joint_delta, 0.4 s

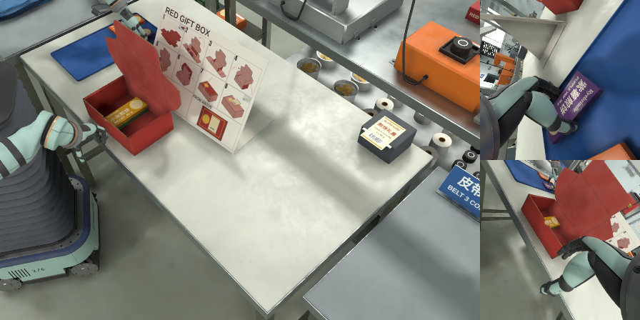R joints 14 80 -12 119 108 -64 -2, 410 -311 931, 0 0 -100, 64 77 0, 63, tips 12 1 105, 18 76 106, 4 77 105. L joints 36 54 -32 81 92 -59 -29, 561 313 818, 17 12 -98, -57 82 0, 53, tips 13 -5 105, 18 -70 105, 3 -71 105. Torso joints 254. Base. Camera 636 -1170 1870, 13 61 -78, 98 -22 -1

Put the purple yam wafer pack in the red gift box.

R499500501500500500500499t500500500i500500500m500499500 L510522503527513480530482t501488500i500508499m500505499 B500500500
